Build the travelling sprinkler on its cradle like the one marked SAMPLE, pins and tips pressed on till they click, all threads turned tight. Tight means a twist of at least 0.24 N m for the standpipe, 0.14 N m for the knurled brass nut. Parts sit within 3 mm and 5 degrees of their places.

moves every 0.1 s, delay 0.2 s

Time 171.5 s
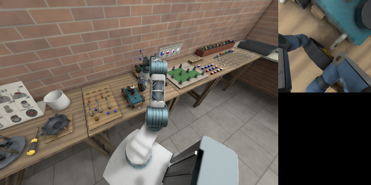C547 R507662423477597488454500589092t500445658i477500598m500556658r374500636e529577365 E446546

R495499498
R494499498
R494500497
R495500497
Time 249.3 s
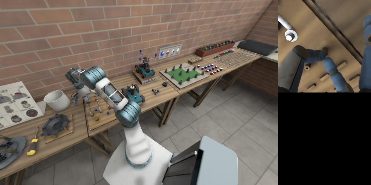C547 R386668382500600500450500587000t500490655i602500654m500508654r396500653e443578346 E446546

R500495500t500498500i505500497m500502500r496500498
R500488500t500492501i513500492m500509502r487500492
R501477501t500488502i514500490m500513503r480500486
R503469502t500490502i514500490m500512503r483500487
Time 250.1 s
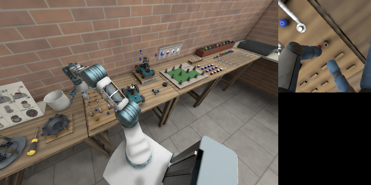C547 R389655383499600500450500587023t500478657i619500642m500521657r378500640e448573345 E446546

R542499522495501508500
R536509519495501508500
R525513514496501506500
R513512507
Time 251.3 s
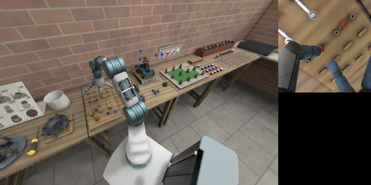C547 R413656396484598491453500588026t500478657i624500638m500523657r376500639e470568354 E446546

R500526499
R500517500
R500509500
hold
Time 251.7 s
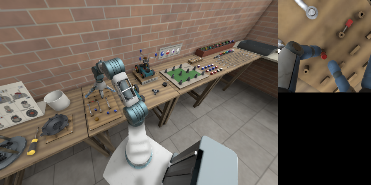C547 R413667396483598491453500588026t500478657i624500638m500523657r376500639e469570356 E446546

hold
hold
R500499500t500511500m500489500
Rt500506497i498500502m500491496r501500500
Rt500504500i501500500m500496500r500500499
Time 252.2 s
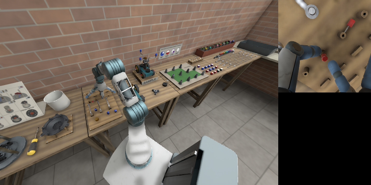C547 R413669396483598491453500589026t500478657i624500638m500522657r376500639e468571356 E446546

Rt500503500m500497500
Rt500509496i497500502m500487494r502500502
Rt500503501i499500500m500497501r499500500
Rt500505497i498500501m500491495
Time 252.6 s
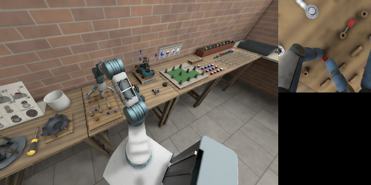C547 R413668396483598491453500589011t500485657i624500638m500515657r377500638e468571356 E446546

Rt500514492i496500503m500479487r504500504
Rt500522485m500468476r507500506
Ri495500504
Ri493500505m500468477r507500505
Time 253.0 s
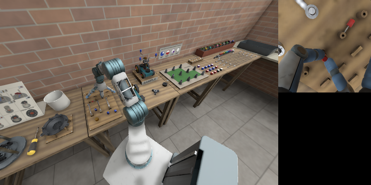C547 R413668396483598491453500589006t500487656i621500641m500512656r378500640e468571356 E446546

Rt500520487i493500505r507500505
R500499500i493500505r507500505
R500494500i494500504r507500505e504501500
R501486500i494500504r507500505
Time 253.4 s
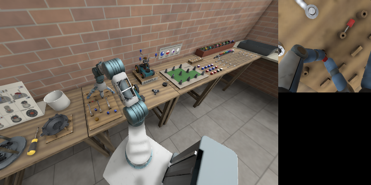C547 R413668396483598491453500589005t500488656i613500646m500512656r387500647e468571356 E446546

R506475501i495500504r507500504
R511467502i495500503m500468476r506500503
R525467505i494500503
R539472508i493500504r504500502
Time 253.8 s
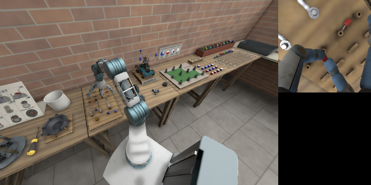C547 R414660396483598491453499588005t500488656i607500650m500512656r395500652e471569355 E446546

R548479510r505500502
R551485510
R551489511i496500502r504500502
R552490511
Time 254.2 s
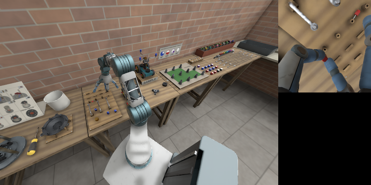C547 R431649400482598492454499589005t500488656i600500654m500512656r400500655e482564352 E446546

R552490512
R551489512
R550487513
R549486514
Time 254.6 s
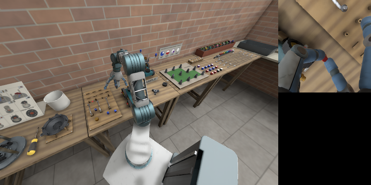C547 R453645405482598491453499588005t500488656i597500656m500512656r403500656e495561351 E446546

R549484515
R549484516501500500500e525503506
R549486517e525506510
R549492517500501500500
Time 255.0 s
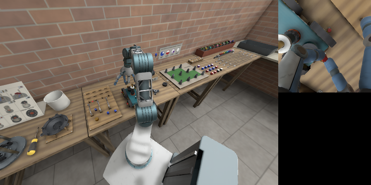C547 R474638411482598492453499588005t500488656i597500656m500512656r403500656e505561351 E446546

R544508516
R538524514
R526534509
R513538505
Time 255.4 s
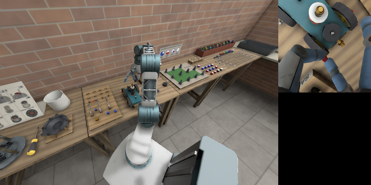C547 R492637417482598492454499589005t500488656i597500656m500512656r403500656e515564355 E446546

R504531502
R501519500
R500508499
hold
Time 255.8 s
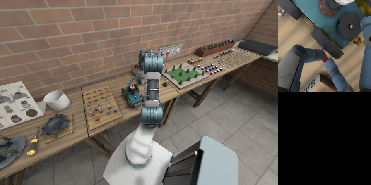C547 R500652420482598492454499589005t500488656i597500656m500512656r403500656e519567358 E446546

R499500500
hold
hold
R499502500
R498504499
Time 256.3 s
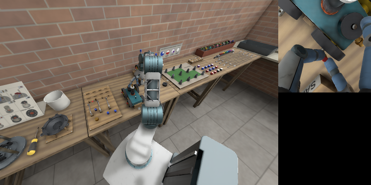C547 R500654420482598492454499589005t500488656i597500656m500512656r403500656e519567358 E446546

R498506499
R499506500
R500505500
R500505500t500519488m500468475
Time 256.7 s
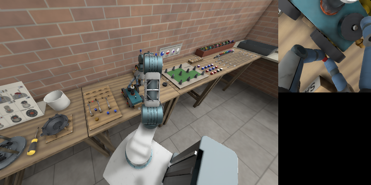C547 R499656420482598492454499589005t500488656i597500656m500512656r403500656e519567358 E446546

R499505500
R499506500
R500506500
R500506500
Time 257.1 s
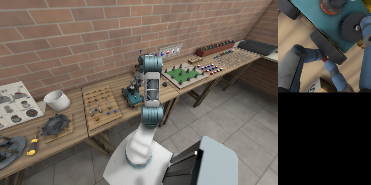C547 R499658420482598492454499589005t500488656i597500656m500512656r403500656e519568359 E446546

R500506500
R500504500
hold
hold
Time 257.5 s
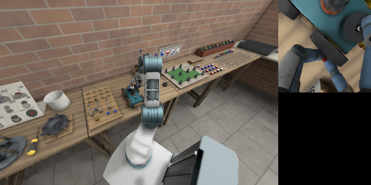C547 R499659420482598492454499589005t500488656i599500655m500512655r403500656e519568360 E446546

R500501500t500511494i499500500m500481488
R500500500t500501499i499500500m500498499
Rt500498500i499500500m500502500
R500500500t500497500i500500501m500503500
R500497500
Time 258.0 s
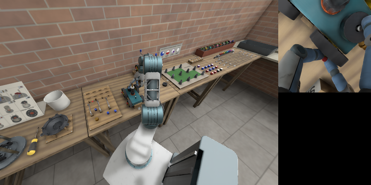C547 R499659420482598492454499589007t500486656i599500655m500513656r403500656e519568359 E446546

R500493500
R500491500499500499500i501500499m500501500r498500499
R499492500t500498501i512500493m500502501r486500492
R499496501i518500488m500503501r485500492
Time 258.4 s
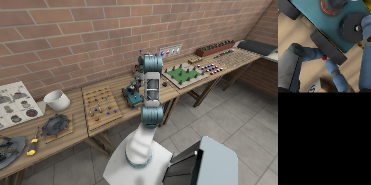C547 R499657419482598492454499589012t500484656i599500655m500515656r403500656e519568359 E446546

Rt500497501i517500489m500503501r485500491
Ri513500490m500503501r486500490
Ri509500493r489500491
Rt500504501i507500494m500496501r490500492
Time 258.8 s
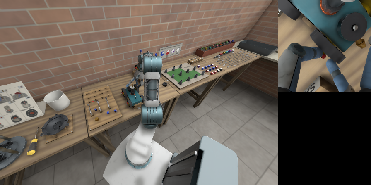C547 R499656420483598491454500589017t500482657i615500645m500518657r388500648e518567359 E446546

Rt500504500
Rt500505500m500495500
Rt500506500m500494500
Rm500494500
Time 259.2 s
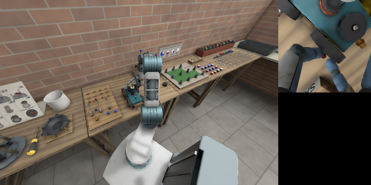C547 R499656420483598491454500589012t500484658i623500639m500515658r377500639e518567359 E446546

Rt500505500m500495500
Rt500506500m500494500
Rt500504498m500493497
Rt500515491i496500504m500477485r503500502
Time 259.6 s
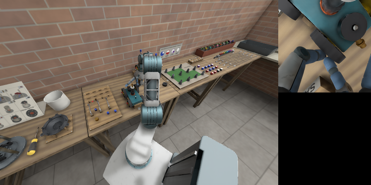C547 R499656420483598491454500589000t500490658i624500638m500509658r376500638e518567359 E446546

Rt500519488i493500506m500472481r507500506
Rt500528480m500460466
R500503499t500534472i493500505m500453452r507500505
R500506499i493500505r507500505
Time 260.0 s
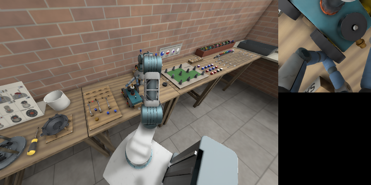C547 R499656420483598491454500589000t500494656i620500642m500506657r380500642e518567359 E446546

R500508500i493500505r507500505
R500511500i493500505r507500505
R500513499i493500505r507500505
R500515499i493500504r507500504
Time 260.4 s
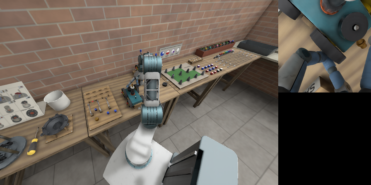C546 R499657420483598492454499589000t500494656i612500648m500506657r388500647e518568360 E446546

R500515499i493500504r507500504
Rt500533473i493500504r507500504
Ri493500503r507500504
hold
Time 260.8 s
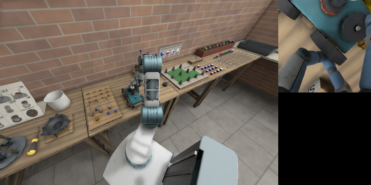C546 R499658420483598492454499589000t500494656i604500653m500506657r396500653e518568360 E446546

Rt500532474i497500501m500454454r503500501
R501505500t500515487i506500497m500472474r495500497
R501496501t500482500i517500490m500509496r485500491
R499479501t500454502i521500487m500543502r481500488
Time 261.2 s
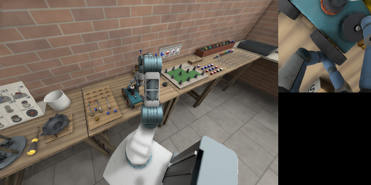C546 R499658420483598492454499589000t500494656i598500655m500506657r402500656e518568360 E446546

R493461500500500499500t500449503i518500488m500552503r482500488e498493493
R479457498502499497500i513500490m500546503r486500489e489491491
R466463499503498495500e479491491
R453477498503497493500
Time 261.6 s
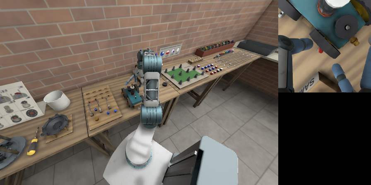C547 R497647420484598492454500589075t500449658i619500643m500544658r382500644e518566358 E446546

R447491497503497493500
R444500494503497494500m500501500
R444503490503498495500
R445504485503499496500
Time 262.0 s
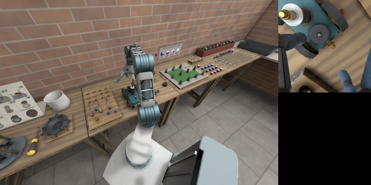C547 R478639419493600496451500587100t500441657i624500638m500559657r376500638e507563354 E446546

R446505483502499497500
R447505481501499498500
R447506480501499499500
R447506479501499499500
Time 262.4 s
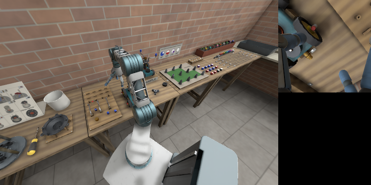C547 R454641412499600499449500586100t500441657i624500638m500560657r376500638e493563352 E446546

R448505478
R449505477e473506497
R449506476
R450508476
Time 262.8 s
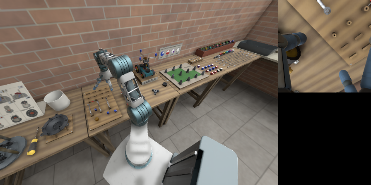C547 R432643403500600500448500586100t500441657i624500638m500560657r376500638e479564349 E446546

R449510476
R450512477
R452515478
R457520480
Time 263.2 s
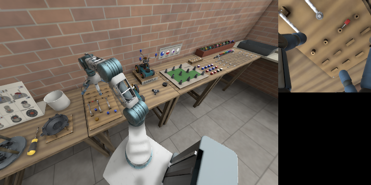C547 R410647393500600500448500586100t500441657i624500638m500560657r376500638e466567348 E446546

R464524483
R478522490
R491517496
R498509499
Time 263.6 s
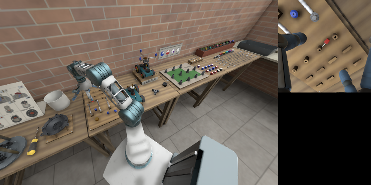C547 R393656385501600500448500586100t500441657i624500638m500560657r376500638e452572346 E446546

R500502500
hold
hold
hold
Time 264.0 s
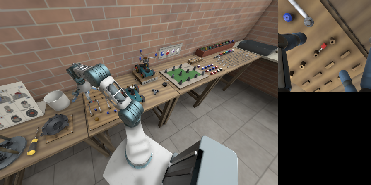C547 R392659384500600500448500586100t500441657i624500638m500560657r376500638e450574346 E446546

hold
Rt500498501m500502501
Rt500490502m500510502
Rt500478502m500522502
Rt500473500m500529500
Rt500476498m500525498
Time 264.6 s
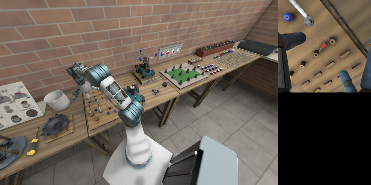C547 R392659384500600500448500586106t500437659i624500638m500562658r376500638e450574346 E446546

hold
hold
hold
hold
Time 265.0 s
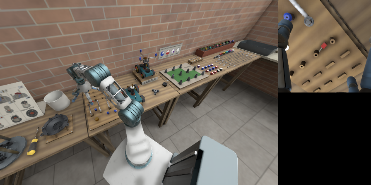C547 R392659384500600500448500586160t500408658i624500638m500591658r376500638e450574346 E446546

Rt500509501m500497500
Rt500528506m500477506
Rt500542506m500477506
Rt500541502m500477505
Rt500531497m500476502
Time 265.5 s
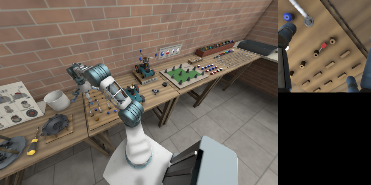C547 R392659384500600500448500586140t500424662i624500638m500583661r376500638e450574346 E446546

Rt500521494m500476501
Rt500512495m500480500
Rm500484498
Rm500489498
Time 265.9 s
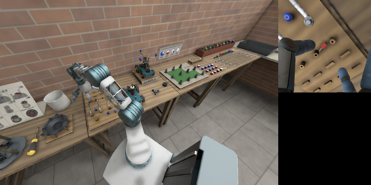C547 R392659384500600500448500586072t500464659i624500638m500554664r376500638e450574346 E446546

Rm500491497
Rm500492497
Rm500493497
R500501500t500495496m500500490
